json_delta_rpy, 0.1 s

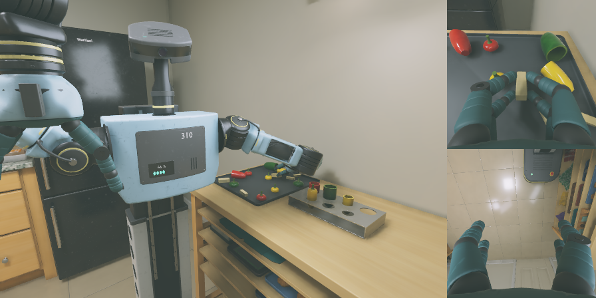R 381 -249 1219, 0 0 -100, 0 100 0, 112, tips 19 -66 131, 19 66 131, -19 66 131, -19 -66 131. L -147 692 910, -83 -5 -56, -7 100 0, 13, tips 19 14 131, 19 -15 131, -19 -17 132, -19 17 132. Base. Camera 717 -216 1330, -82 52 -23, 54 84 -1

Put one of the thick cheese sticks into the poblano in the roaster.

{"left": {"position": {"x": 16.6, "y": -3.6, "z": 9.6}, "rotation": {"roll": 0.5, "pitch": -2.8, "yaw": 0.0}}}
